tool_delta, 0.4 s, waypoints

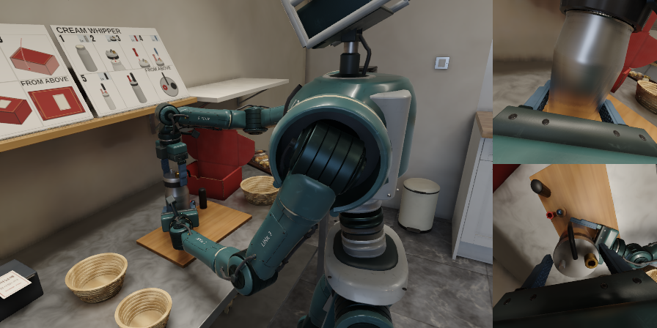R -242 399 956, 1 100 0, 70 0 -72, 88. L -244 517 969, -24 9 97, 97 -1 25, 78. Base. Camera 598, -1 35 94, 100 3 0

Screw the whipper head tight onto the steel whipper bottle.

R500500464501500410500 L500500500500500500486 B500500500
